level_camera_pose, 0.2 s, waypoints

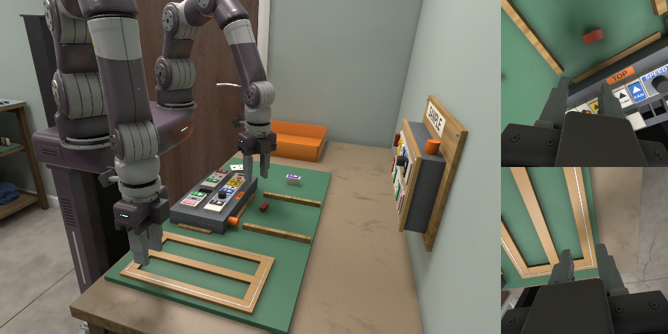R -184 398 501, 0 100 1, -33 1 -95, 33. L 26 381 823, 0 100 1, -88 1 -47, 41. Base. Camera 481, 1 40 92, 100 -3 0
R454599375500600501467501405033 L507595456500600501412501453041 B500500500

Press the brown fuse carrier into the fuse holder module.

L510596448500600500431500428041
